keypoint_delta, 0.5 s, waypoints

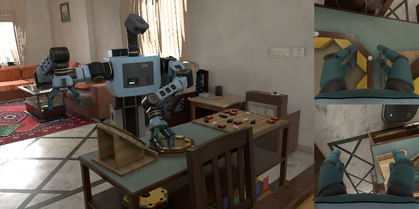R -423 281 1215, 0 100 0, 89 0 46, 112, tips 19 -66 131, 19 66 131, -19 66 131, -19 -66 131. L 18 471 1158, 28 78 -55, -75 -18 -64, 44, tips 19 30 131, 19 -30 131, -19 -35 131, -19 30 131. Base. Camera 1342, -1 24 97, 100 4 0

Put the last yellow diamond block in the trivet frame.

R500500500t500500500i500500500m500500500r500500500 L503481503496498496502501501t500500500i500500500m500504501r500500500 B500500500
